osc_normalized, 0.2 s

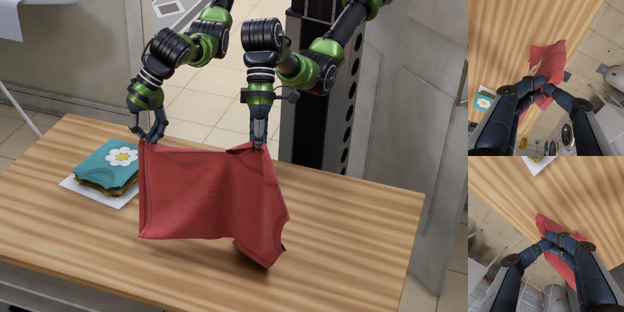R 791 -59 341, 0 0 -100, -87 48 0, 0, tips 0 -1 145, 12 8 146, -12 10 147. L 770 236 422, 0 0 -100, 87 49 0, 0, tips 0 4 145, 12 -8 147, -12 -7 146. Base. Camera 1894 840 1293, -70 -41 -58, -52 86 1

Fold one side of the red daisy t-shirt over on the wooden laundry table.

[-0.001, 0.003, 0.068, 0.000, 0.000, 0.000, 1.00, 0.000, 0.000, 0.000, 0.000, 0.000, 0.000, 0.000, 0.000, 0.000, 0.001, -0.002, 0.062, 0.000, 0.000, 0.000, 1.00, 0.000, 0.000, 0.000, 0.000, 0.000, 0.000, 0.000, 0.000, 0.000, 0.000, 0.000, 0.000]
